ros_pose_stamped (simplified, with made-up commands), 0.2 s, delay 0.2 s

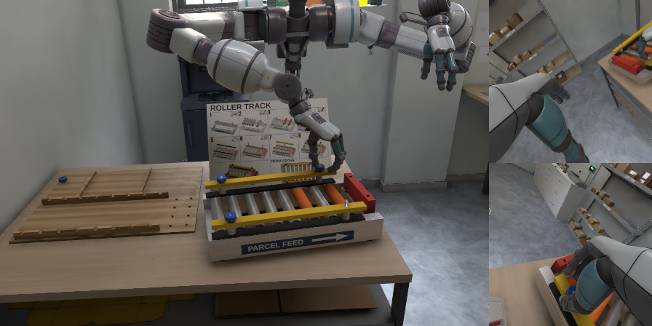R 704 -8 987, 1 5 -100, 75 67 4, 41, tips 18 24 154, 34 85 154, 9 85 154. L 525 378 1179, 0 0 -100, -100 0 0, 119, tips 21 14 152, 30 -130 154, 6 -130 154. Base. Camera 1812 -270 1512, -91 1 -42, 4 100 -5
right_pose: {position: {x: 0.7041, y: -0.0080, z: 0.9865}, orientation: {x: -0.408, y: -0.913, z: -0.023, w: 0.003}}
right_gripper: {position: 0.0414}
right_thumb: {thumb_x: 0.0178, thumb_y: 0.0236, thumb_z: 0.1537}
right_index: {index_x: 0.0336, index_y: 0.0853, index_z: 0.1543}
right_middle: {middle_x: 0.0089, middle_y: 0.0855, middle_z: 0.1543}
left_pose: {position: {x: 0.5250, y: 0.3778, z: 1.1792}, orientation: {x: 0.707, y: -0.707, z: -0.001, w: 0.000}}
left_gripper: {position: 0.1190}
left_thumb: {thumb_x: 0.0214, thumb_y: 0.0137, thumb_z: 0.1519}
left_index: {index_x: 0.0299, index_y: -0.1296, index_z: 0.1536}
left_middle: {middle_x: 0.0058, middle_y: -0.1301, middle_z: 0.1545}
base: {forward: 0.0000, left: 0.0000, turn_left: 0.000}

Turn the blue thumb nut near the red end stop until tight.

right_pose: {position: {x: 0.6818, y: -0.0348, z: 0.9861}, orientation: {x: -0.409, y: -0.912, z: -0.024, w: 0.002}}
right_gripper: {position: 0.0342}
right_thumb: {thumb_x: 0.0221, thumb_y: 0.0313, thumb_z: 0.1529}
right_index: {index_x: 0.0336, index_y: 0.0847, index_z: 0.1541}
left_pose: {position: {x: 0.5245, y: 0.3782, z: 1.1796}, orientation: {x: 0.707, y: -0.707, z: 0.000, w: 0.000}}
left_thumb: {thumb_x: 0.0213, thumb_y: 0.0135, thumb_z: 0.1519}
left_index: {index_x: 0.0300, index_y: -0.1296, index_z: 0.1536}
base: {forward: -0.0001, left: 0.0003, turn_left: 0.002}
